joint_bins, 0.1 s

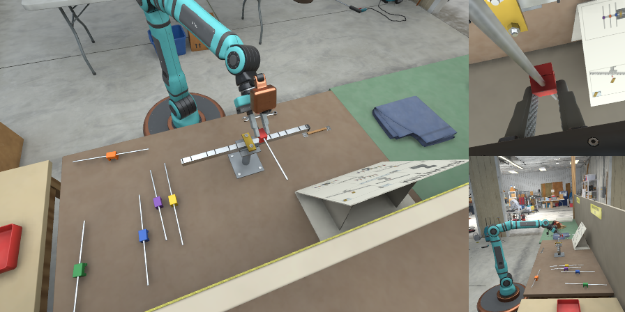R joints -15 -9 104 -25 37 32, 728 114 241, 79 -6 -62, 7 100 0, 24. Camera 1066 -164 788, -46 25 -85, 44 90 3

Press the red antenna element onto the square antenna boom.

118 130 126 118 134 142 1
